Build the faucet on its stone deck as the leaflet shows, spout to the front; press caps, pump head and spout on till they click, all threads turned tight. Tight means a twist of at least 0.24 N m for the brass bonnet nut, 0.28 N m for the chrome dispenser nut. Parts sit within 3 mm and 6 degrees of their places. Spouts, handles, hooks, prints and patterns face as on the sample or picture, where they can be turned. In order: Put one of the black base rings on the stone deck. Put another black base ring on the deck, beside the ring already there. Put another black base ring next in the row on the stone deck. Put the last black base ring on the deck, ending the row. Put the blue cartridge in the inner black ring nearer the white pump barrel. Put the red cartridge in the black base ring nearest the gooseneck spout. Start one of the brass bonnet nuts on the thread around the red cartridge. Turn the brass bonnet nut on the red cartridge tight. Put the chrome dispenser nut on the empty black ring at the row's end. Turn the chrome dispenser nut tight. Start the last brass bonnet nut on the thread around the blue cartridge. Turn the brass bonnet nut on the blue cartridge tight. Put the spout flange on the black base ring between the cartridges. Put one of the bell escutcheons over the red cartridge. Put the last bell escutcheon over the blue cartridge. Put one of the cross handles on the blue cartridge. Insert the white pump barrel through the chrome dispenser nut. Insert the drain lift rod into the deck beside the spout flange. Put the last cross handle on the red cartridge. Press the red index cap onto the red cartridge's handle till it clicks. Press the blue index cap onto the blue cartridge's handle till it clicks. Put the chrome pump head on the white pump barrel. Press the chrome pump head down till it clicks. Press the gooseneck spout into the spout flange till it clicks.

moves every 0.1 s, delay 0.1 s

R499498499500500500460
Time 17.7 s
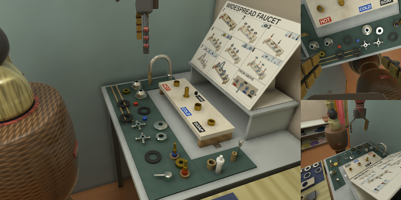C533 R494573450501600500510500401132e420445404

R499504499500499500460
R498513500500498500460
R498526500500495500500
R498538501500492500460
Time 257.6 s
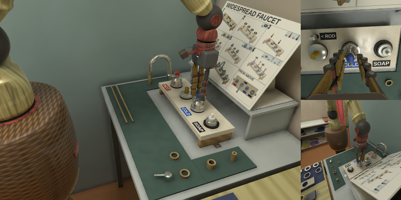C533 R546615439500600501533500406029e468478413

R495476491
R490480482500501500500
R486490469500504500500
R482502458500506500500
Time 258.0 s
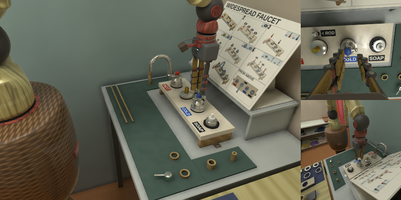C533 R543606435501600501532500405034e463472408

R479511453500507500500
R480514453500507500500
R479516454499508500500
R479516454499508500500
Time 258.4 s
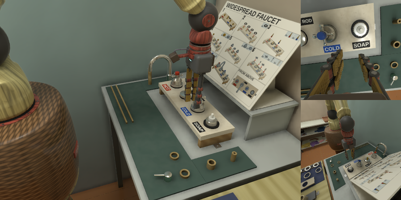C533 R535612415501600501522501402037e460469399

R478516454499509500500
R478516453499509500500
R479516453499508500500
R479516453500508501500
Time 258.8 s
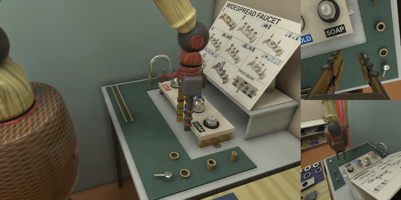C533 R526620395501600500509500400037e458469390

R479515454500508501500
R479515454499508500500
R480515457499506500500
R483515463499504500500
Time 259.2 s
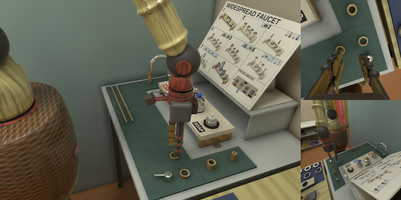C533 R518626377501600501498501400037e458471382

R488515476499503500500
R494514489
R498507497
hold
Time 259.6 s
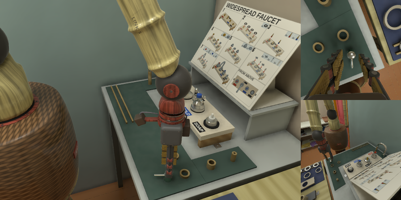C533 R513633366501600501493501400037e459474375

hold
hold
R499499500
hold
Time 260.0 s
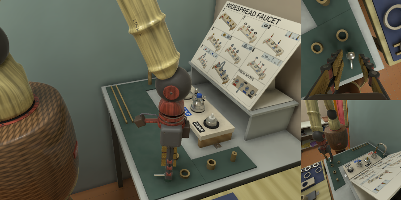C533 R513634366501600500494500400037e460474375

R499500501
hold
hold
hold
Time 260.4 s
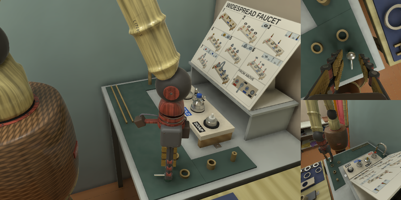C533 R513634366500600500494500400037e460474375

R499507500500499500500
R499515499
R499516499500499500500
R500511500500499500476
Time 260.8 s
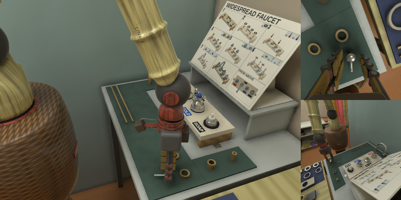C533 R513639366500600500495500400037e462477375

R499506500
R499502500500500499500
hold
hold
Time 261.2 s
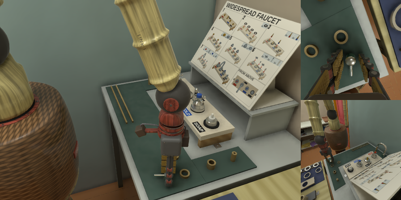C533 R513642366501600500495500400035e464480374

hold
hold
hold
hold
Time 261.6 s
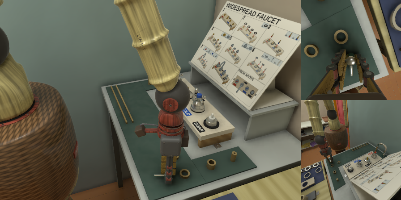C533 R513642366501600500495500400022e464480374

R500489502
R503479506
R512474516500498500500
R521475527500495500500
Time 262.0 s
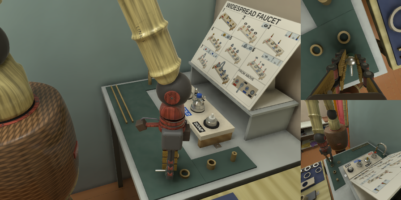C533 R515635369501600500496500400021e462476377

R528476535500493500500
R531477538501491500500
R531478539501490500500
R532477539501490500500
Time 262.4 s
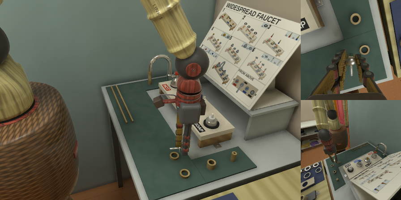C533 R528625385500600500509500400021e463474386

R531477539501489500500
R531477539501489500500
R531478539501490499500
R531479539501491499500
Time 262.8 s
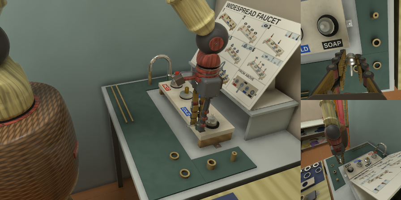C533 R541617400500600500523500403021e465474393

R529484536500493500500
R525491530500494500500
R517501520
R508507509
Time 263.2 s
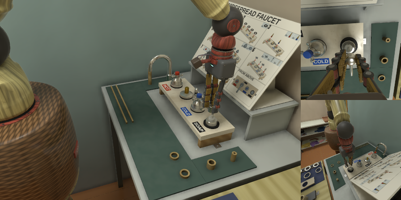C533 R553612415500600499533500406021e470477400

R502505502501500499500
R499500499
hold
hold
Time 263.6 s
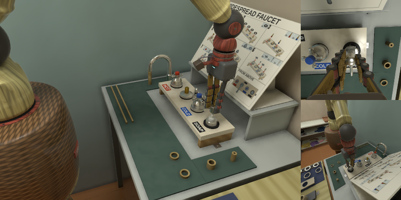C533 R554614417500600500533500406021e472480402

hold
hold
R500498498
hold
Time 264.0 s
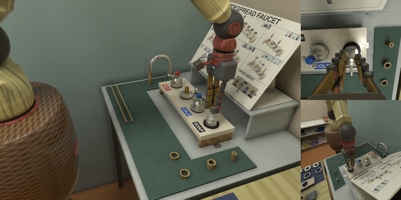C533 R554615417500600500533500406021e472480402

hold
hold
R499501499
R499505498
R499506498
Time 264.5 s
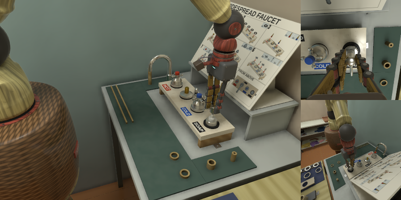C533 R554615416500600500533500406021e473480402

R499505499
R499504499
R498504499
R498506499
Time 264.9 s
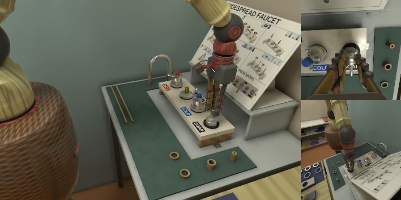C533 R555617416501600500533500406021e474481402

R497508499
R497510498
R496513498
R494517498
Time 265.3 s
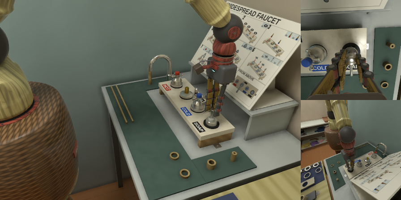C533 R554618416501600500533500406021e474482402

R493519498
R491522498
R491522498
R491520498
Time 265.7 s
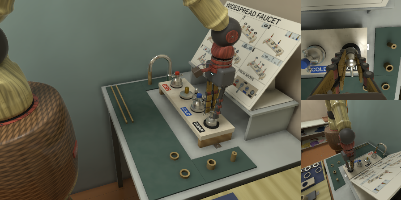C533 R554620416502600500533500406022e475483402

hold
hold
hold
R492513498500500502490
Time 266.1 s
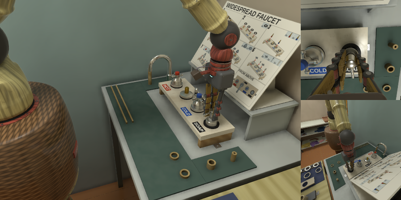C533 R554622416502600501533500406021e475484402

hold
hold
hold
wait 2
R495506499500500502518
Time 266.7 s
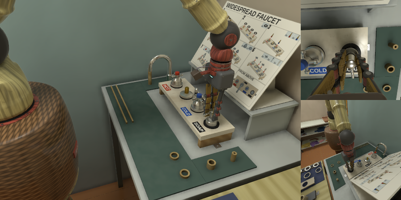C533 R554622416502600501533500406020e475484402

R498500499
R499499499
hold
hold
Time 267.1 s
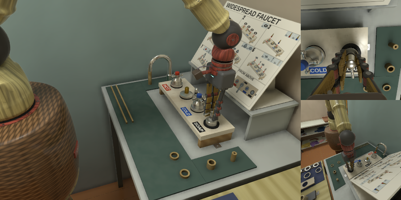C533 R554622416500600501533500406021e475484402

hold
hold
R499497499
hold
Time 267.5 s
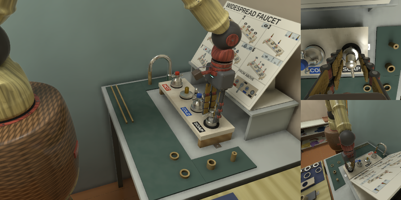C533 R554622416500600501533500406039e475483402

R499498499
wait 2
R499492499
R499485499
R499480499
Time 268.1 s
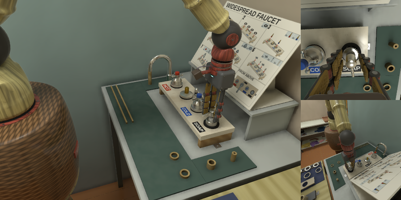C533 R554620416500600501533500406039e474482401

R499480499499500500500
R500482500
R501486501
hold
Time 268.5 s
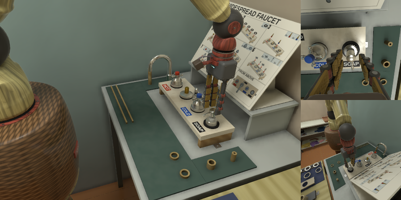C533 R554613416501600500533499406039e471478402

R500497499
hold
R499498499
hold
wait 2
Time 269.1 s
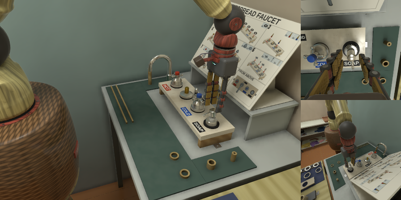C533 R554612416500600500533500406039e471478402

R498498499
hold
hold
hold
R499499499500500500461
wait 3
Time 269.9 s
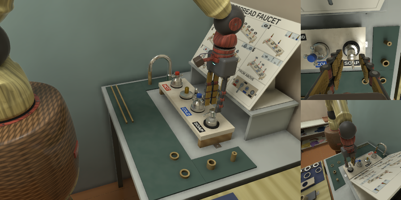C533 R554612416500600499533499406039e471478402

R499498499
hold
hold
hold
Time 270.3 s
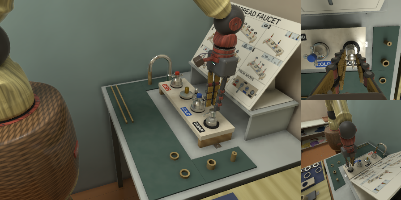C533 R554612416500600500533499406018e471478402

hold
hold
hold
hold
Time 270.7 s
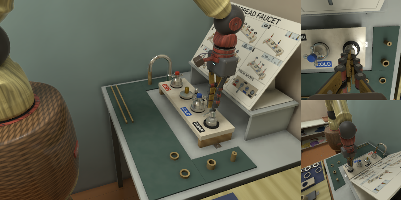C533 R554612416500600500533499406000e471478402

hold
hold
R499502499
R500506499
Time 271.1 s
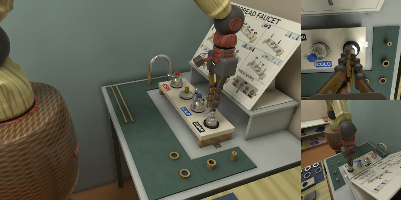C533 R554612416500600500533499406000e471478402

R499507499
R499504499
R498505499
R497507499
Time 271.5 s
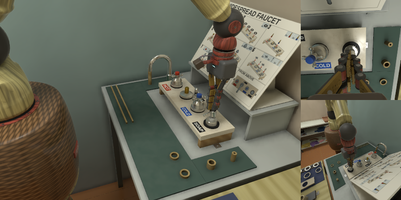C533 R554614416501600500533499406000e472480402

R496511498
R495514498
R493518498
R491522498
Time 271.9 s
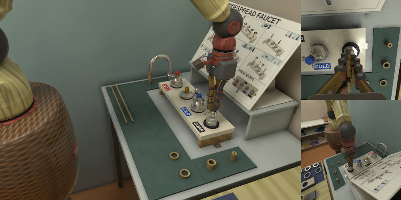C533 R554614416502600500533499406000e472480402

R490525498
R489527498
R490525498
hold
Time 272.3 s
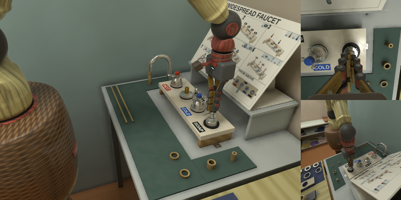C533 R554615417503600500533499406000e473480402

hold
R491519497
R493513497
R495506498
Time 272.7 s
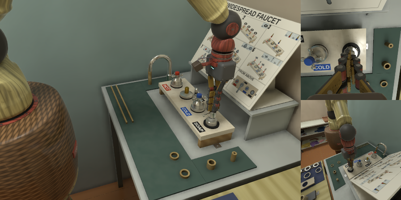C533 R554615417502600500533499406000e473481402

R497500498
R497493499
R498488499
R498488499
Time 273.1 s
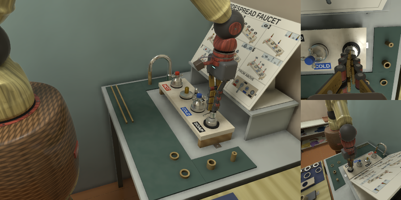C533 R554613417500600500533499406000e472479402

hold
hold
hold
R500499499
